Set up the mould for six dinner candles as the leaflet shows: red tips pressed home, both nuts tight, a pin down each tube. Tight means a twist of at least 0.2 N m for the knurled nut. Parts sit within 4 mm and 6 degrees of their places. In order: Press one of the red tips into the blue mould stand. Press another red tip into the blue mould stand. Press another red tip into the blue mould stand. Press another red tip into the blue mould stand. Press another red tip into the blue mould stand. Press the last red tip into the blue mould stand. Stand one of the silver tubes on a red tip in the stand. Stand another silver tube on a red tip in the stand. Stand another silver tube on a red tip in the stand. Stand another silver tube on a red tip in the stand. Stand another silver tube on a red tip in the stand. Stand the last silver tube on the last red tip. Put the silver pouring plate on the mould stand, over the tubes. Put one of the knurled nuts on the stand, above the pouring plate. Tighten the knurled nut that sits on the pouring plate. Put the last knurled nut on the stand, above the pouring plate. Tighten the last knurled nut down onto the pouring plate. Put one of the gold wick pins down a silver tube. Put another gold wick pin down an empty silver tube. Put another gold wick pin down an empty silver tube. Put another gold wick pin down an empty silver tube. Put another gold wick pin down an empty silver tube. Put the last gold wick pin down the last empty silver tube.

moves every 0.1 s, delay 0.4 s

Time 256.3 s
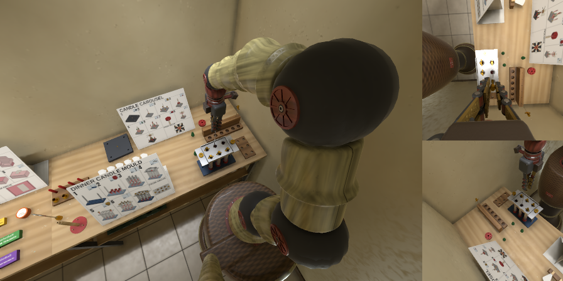C560 R502664363500600499458501591013e529535282

hold
hold
R502498499
hold
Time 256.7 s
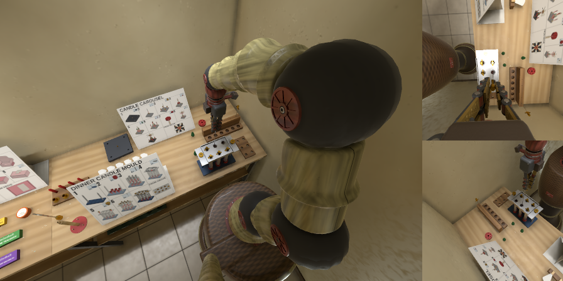C560 R502664363500600500458500591013e529534282

R501499499
R501505499
R502512500
R502525500
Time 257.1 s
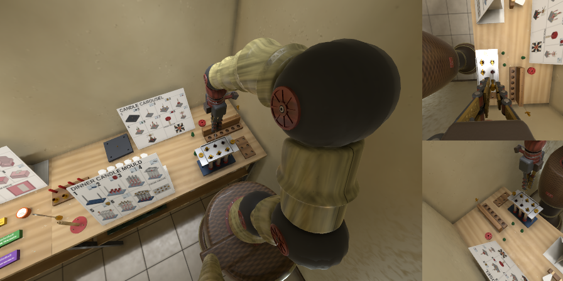C560 R503664364500600500458500591013e529535282

R502535500
R501543499
R501547499
R501548499
